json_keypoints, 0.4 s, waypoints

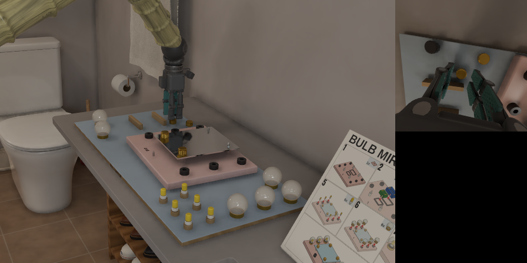R 885 -74 55, 0 0 -100, -32 -95 0, 40. Camera -125 -1363 652, 61 70 -38, 76 -65 4
{"arm": {"points": [885.3, -74.2, 175.2, 894.7, -45.2, 55.2, 875.7, -102.4, 55.1]}}

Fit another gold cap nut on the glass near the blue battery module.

{"arm": {"points": [886.3, -72.8, 155.2, 896.1, -43.8, 35.3, 876.9, -100.9, 35.0]}}
